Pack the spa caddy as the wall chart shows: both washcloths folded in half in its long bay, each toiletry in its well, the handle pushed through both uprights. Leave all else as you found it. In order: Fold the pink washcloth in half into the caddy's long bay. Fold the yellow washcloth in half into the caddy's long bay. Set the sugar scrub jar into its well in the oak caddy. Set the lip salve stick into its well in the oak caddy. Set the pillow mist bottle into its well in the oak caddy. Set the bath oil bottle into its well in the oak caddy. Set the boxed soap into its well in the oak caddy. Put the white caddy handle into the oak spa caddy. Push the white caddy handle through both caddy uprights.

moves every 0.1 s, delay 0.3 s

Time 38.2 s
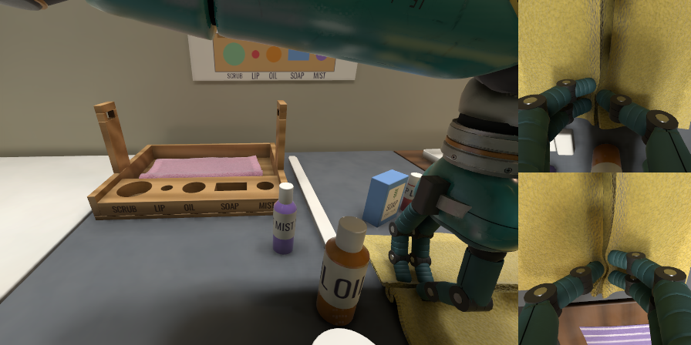C526 R586554290500600500500500600003t500491645i512511646m488510647e633450252 L544555290501600500500500400001t500500642i512484646m488481645e470482283 E491526

R500498499 L501498500
R499494499 L501494501t500493497m500504499
R499489499 L502489500m500504499
R499487500 L501486500t500494497i500507497m500504499
R499487500 L500487500t500495498i500506498m500505499
R500489500 L500490500
R500493500 L500493500
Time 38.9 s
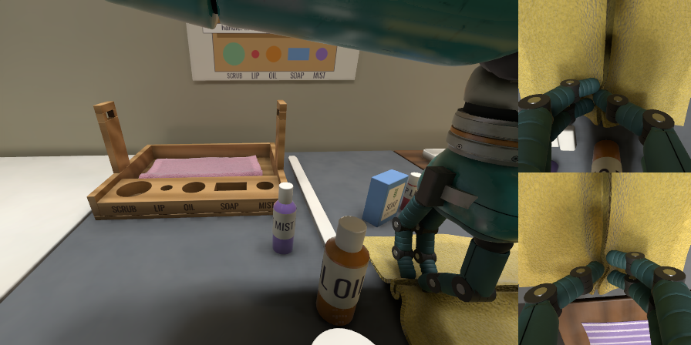C526 R586551289500600500500500600002t500491645i512510646m488509647e633448251 L544551290501600500500500400000t500496641i512489645m488482645e470479283 E491526

R500497500 L500496500t500495498i500504499m500505499
hold
hold
Lt500495498i500505498m500506498
hold
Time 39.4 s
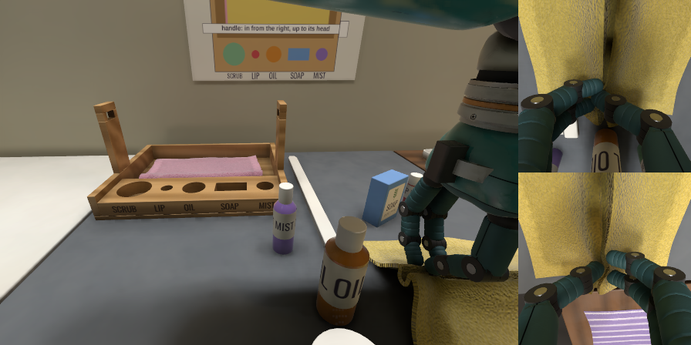C526 R586547290500600500500500600002t500491645i512510646m488509647e633446249 L544547290501600500500500400000t500495641i512490644m488483645e470477284 E491526

R500497500 L500497500i500506498
R500491500 L500491500t500495498m500504499
R500479500 L500480500m500504499
R500468500 L500468499i500507498
R501476499 L500475499t500499498m500505499
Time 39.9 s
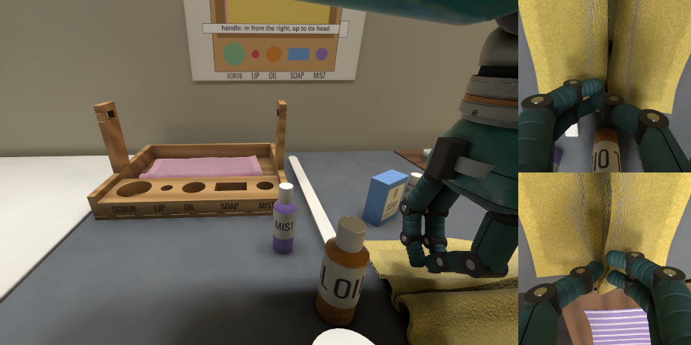C526 R586545290500600500500500600002t500491645i512510646m488509647e633445248 L544546290500600500500500400000t500494641i512490645m488486645e470476284 E491526

R500491499
L500500501i500507497
L500500500t500499498i500506498m500503499
Lt500505502i500501500m500497501
Lt500507502i500498501m500495501
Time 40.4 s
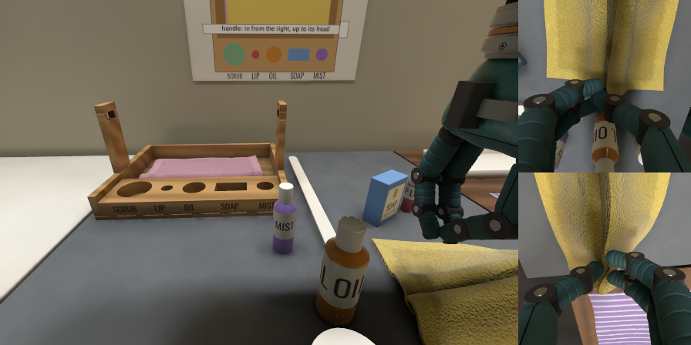C526 R586536290500600500500500600002t500491645i512510646m488509646e633442243 L544537290500600500500500400000t500496642i512491645m488488645e469471285 E491526

Lt500506502m500496501
Lt500506502i500496501m500496501
Lt500517504i500486502m500489502
R501501500 L500501500t500532503i500473501m500478501
R501502500 Lt500534502m500475500
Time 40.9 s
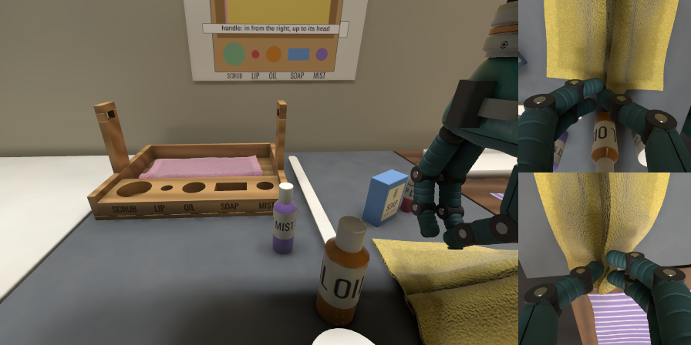C526 R586536289500600500500500600002t500491645i512510646m488509646e633442243 L544536290500600500501500400000t500502643i512490646m488484646e469471285 E491526

R501503500 L501502500t500525499i500477499
R501504500 L501502500t500516498
R501504500 L500503500t500509499
R501504500 L500504500
R501505499 L501505499i500499500
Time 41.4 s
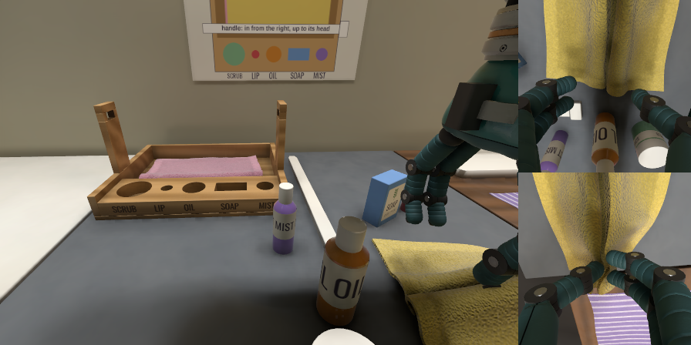C526 R586537289500600500500500600002t500491645i512510646m488509646e633442244 L544537290500600500501500400065t500540646i512459647m488458647e470472285 E491526

R501505499 L502506499
R502505500 L502507499
R502506500 L502507499
R502506500 L502508499
R502505500 L501509499
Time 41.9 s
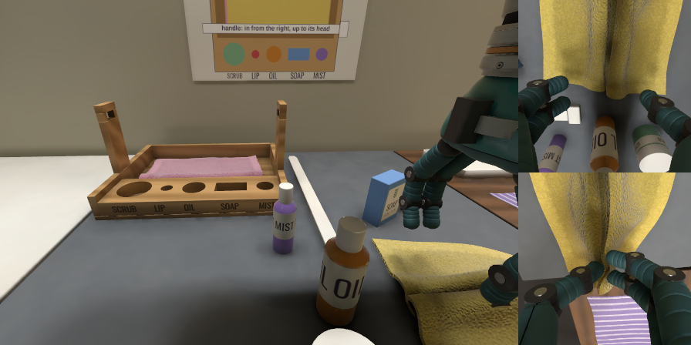C526 R587540289500600500500500600002t500491645i512510646m488509646e633443244 L545540290500600500501500400072t500545646i512456647m488457646e470473284 E491526

R502505500 L501510499
R501506500 L502510499
R501506500 L502511499
R501505500 L502511499
R501504500 L502510499
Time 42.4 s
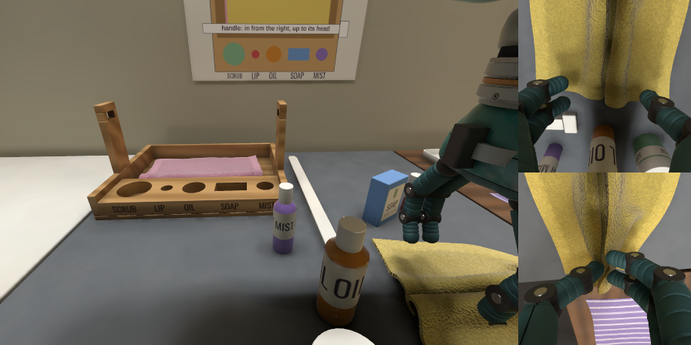C526 R588543289500600500500500600002t500491645i512510646m488509646e633444245 L546545289500600500501500400072t500545646i512456647m488457646e471476283 E491526

R501504500 L502510499
R501504500 L502509499
R501503500 L502508499
R501502500 L501507499
R501502500 L501505499
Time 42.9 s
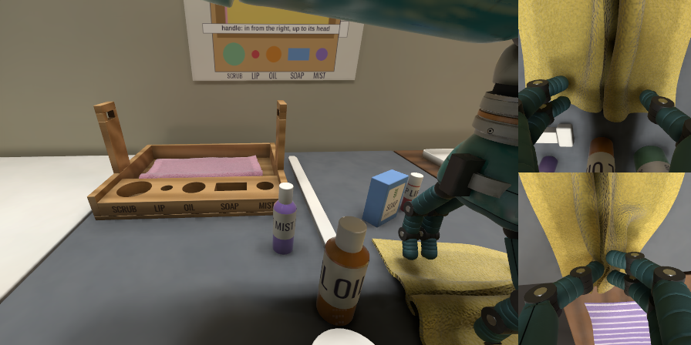C526 R589545289500600500500500600002t500491645i512510646m488509646e633444246 L547551288500600500501500400072t500545646i512456647m488457646e473479282 E491526

hold
L500501500
hold
hold
hold
L500502500
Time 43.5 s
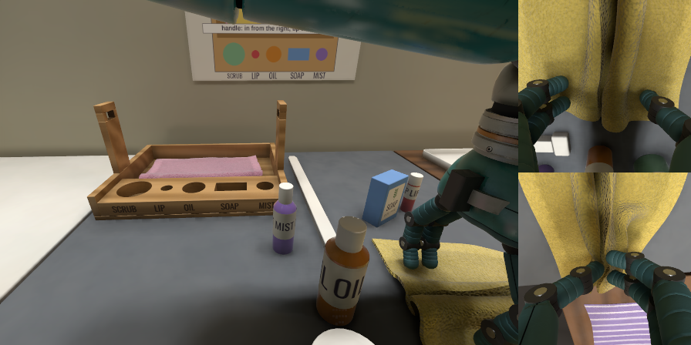C526 R589546289500600500500500600002t500491645i512510646m488509646e634445247 L547553288500600500500500400072t500545646i512456647m488457646e474480282 E491526

L500504500
L500505500
L500504500
L500503500
hold
hold
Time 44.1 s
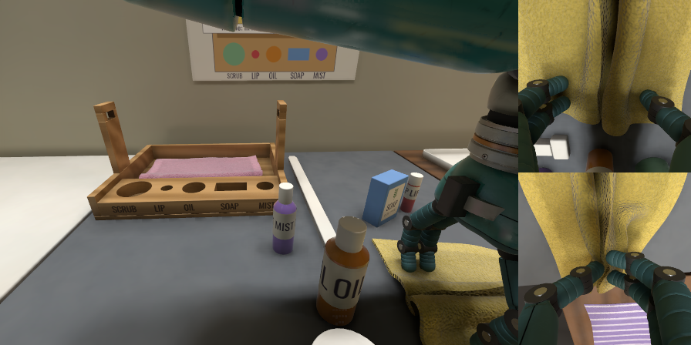C526 R589546289500600500500500600002t500491645i512510646m488509646e634445247 L547555288500600500500500400072t500545646i512456647m488457646e474481281 E491526

L500501500t500502500i500497500m500497500
Lt500512500i500488500m500487500
Lt500523499i500476499m500475499
Lt500534496i500470498m500465497
Lt500526495i500473496m500469495
Lt500514496i500478494m500479494
Lt500500501i500492499m500498500
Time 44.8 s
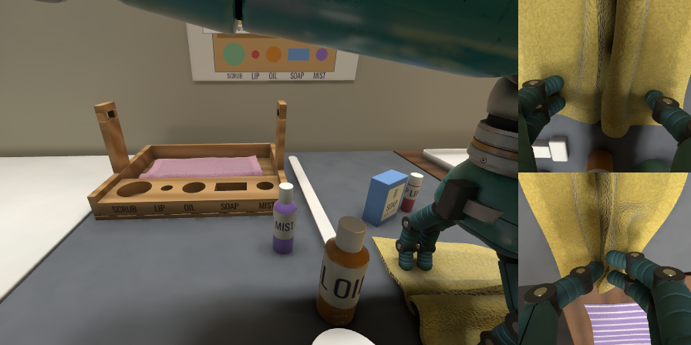C526 R589546289500600500500500600002t500491645i512510646m488509646e634445247 L547555288501600500500500400101t500560646i512442647m488441647e474481281 E491526

Lt500494503i500505502m500509503
Lt500493503i500511504m500512504
Li500507503m500506503
Lt500493502i500505502m500505502
Lt500490503i500507503m500507503
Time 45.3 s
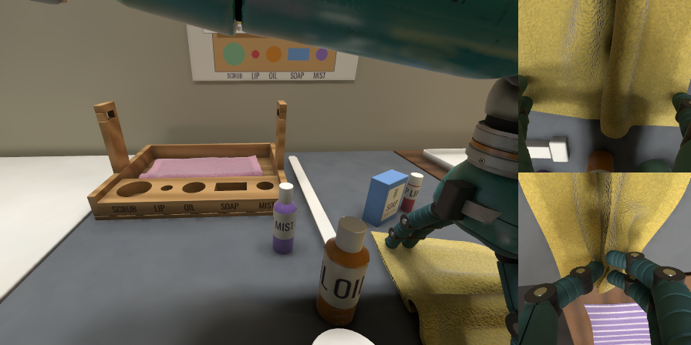C526 R589546289500600500500500600002t500491645i512510646m488509646e634445247 L547555288500600500500500400126t500576644i512422645m488423645e474481281 E491526

Lt500490503i500508503m500508503
Lm500506502
L500500500503500500500t500496501i500504501m500504501
L500499499505500500500t500498500i500502500m500502500
L500500500504500500500t500499500
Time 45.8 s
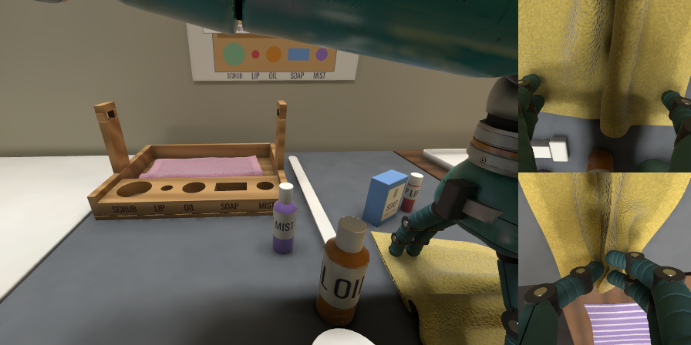C526 R589546289500600500500500600002t500491645i512510646m488509646e634445247 L547555288501600500500500400119t500567647i512430648m488430648e474481281 E491526

L500502501t500507498i500496498m500496498
Lt500508498
L500500500500500500500t500509498
Lt500508498
Lt500506498
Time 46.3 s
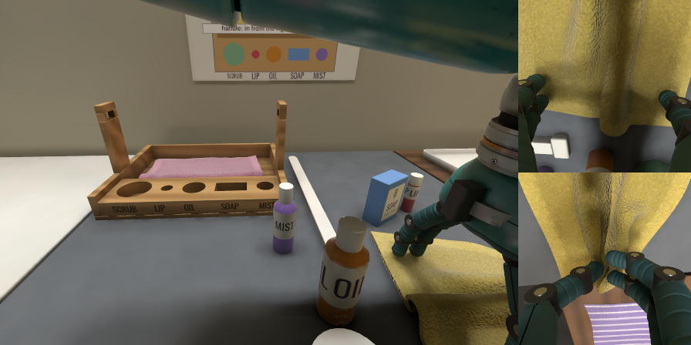C526 R589546289500600500500500600002t500491645i512510646m488509646e634445247 L547554288501600504500504400119t500567647i512431648m488431647e474480282 E491526

hold
Lt500501499
hold
Lt500498500
L500501500t500497501
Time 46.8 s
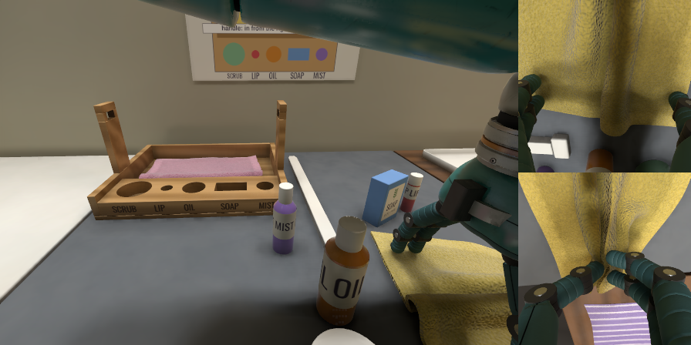C526 R589546289500600500500500600002t500491645i512510646m488509646e634445247 L547554288501600504500504400126t500576644i512429647m488429646e474480282 E491526

L501501499t500497501
L501502497
L502502495t500498501
L503501493t500498501
L504501491
L505502489
L505502488t500502500
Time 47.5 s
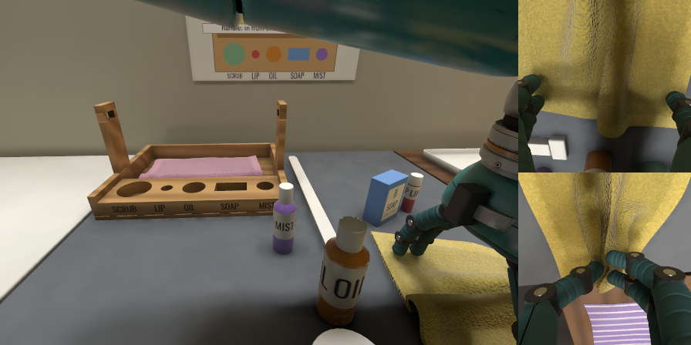C526 R589546289500600500500500600002t500491645i512510646m488509646e634445247 L548555287501600504500504400125t500571646i512429647m488429646e474481281 E491526

L506501488
L506502489t500505499
L505502490t500506498
L503501492t500506498
L502501494t500507497
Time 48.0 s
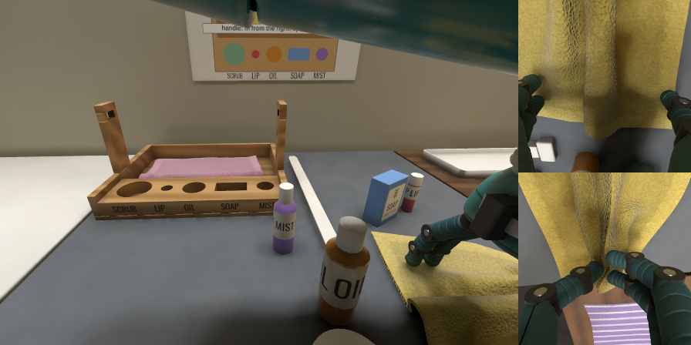C526 R589546289500600500500500600002t500491645i512510646m488509646e634445247 L550554282501600504500504400122t500568647i512429647m488429646e476481280 E491526

L501501497
L501501498
hold
Lt500498501
Lt500493501i500503500m500504500
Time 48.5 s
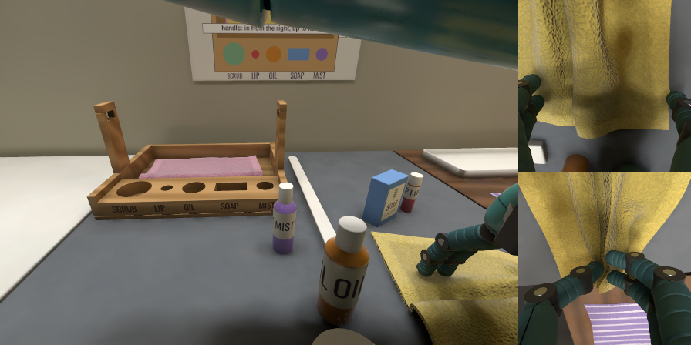C526 R589546289500600500500500600002t500491645i512510646m488509646e634445247 L551555279501600504500504400126t500575644i512429647m488429646e477481280 E491526

L500499500t500485501i500512500m500512500
L500498500t500486501i500512500m500512500
L500497501499500500500t500490500i500511500m500512500
L500496501t500494500i500511500m500512500
L499495501499500500500t500495500i500512500m500512500
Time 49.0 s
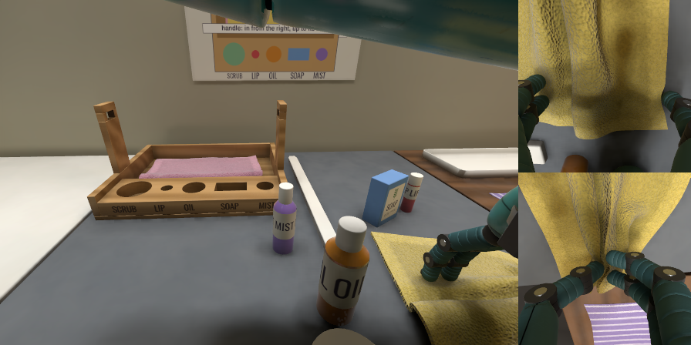C526 R589546289500600500500500600002t500491645i512510646m488509646e634445247 L551554279501600504500504400107t500563645i512439647m488439647e477481280 E491526

L499493501498500500500t500495500i500511500m500512500
L499492502t500493500i500511500m500512500
L499492503498500500500t500492500i500512500m500512500
L498492504t500491500i500510500m500505500
L498494506t500491500i500505500m500505500
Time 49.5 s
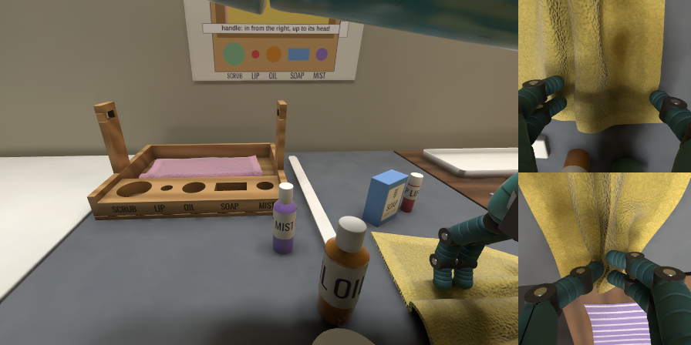C526 R589546289500600500500500600002t500491645i512510646m488509646e634445247 L551551279501600502500502400081t500554646i512455647m488456647e476479280 E491526

L498496507499500500500t500491500i500503500
L497497508t500491500i500502500
L497497509t500499500i500504500m500504500
L497498510t500495499i500507499m500507499
L497500511t500499500i500501500m500501500
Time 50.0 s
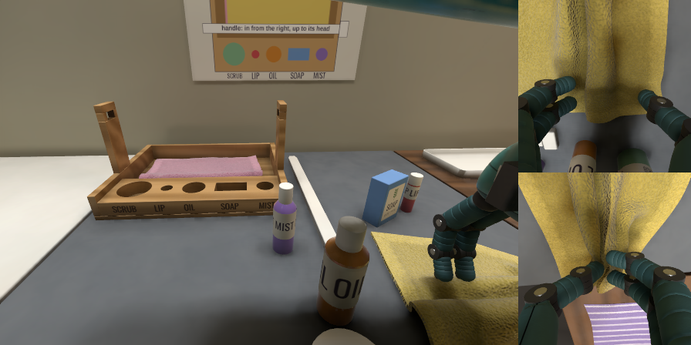C526 R589546289500600500500500600002t500491645i512510646m488509646e634445247 L550548283501600499500499400059t500540646i512464647m488464647e475478281 E491526

L497500510t500493499i500503499m500503499
L497502508t500498500i500497500m500497500
L498503506
L498505505
L499506504
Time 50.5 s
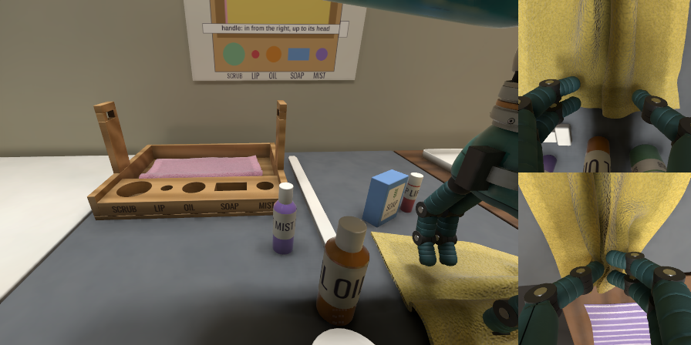C526 R589546289500600500500500600002t500491645i512510646m488509646e634445247 L548548288501600499500499400050t500535645i512468646m488468646e474477282 E491526

L500506503
L500504501
L500503500
L500503500
hold
